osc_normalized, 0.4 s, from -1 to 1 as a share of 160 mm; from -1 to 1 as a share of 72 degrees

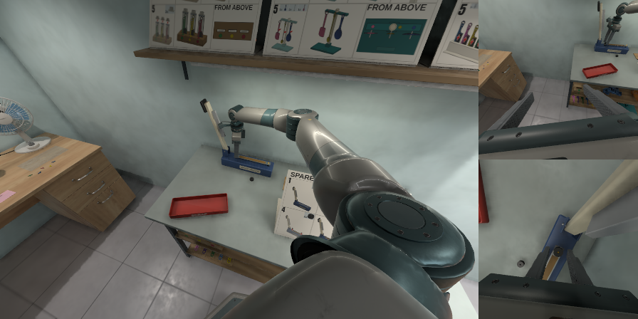R 722 -467 100, 2 1 -100, 79 -62 1, 44. L 535 385 343, 57 -52 -64, -62 -78 9, 128. Base. Head -36 43. Camera 123 -48 732, 59 -43 -68, -59 -81 0

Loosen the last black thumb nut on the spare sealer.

[0.001, 0.001, -0.005, -0.002, -0.002, 0.000, 0.31, 0.000, 0.000, 0.000, 0.000, 0.000, 0.000, -1.00, 0.000, 0.000, 0.000, 0.000, 0.000]
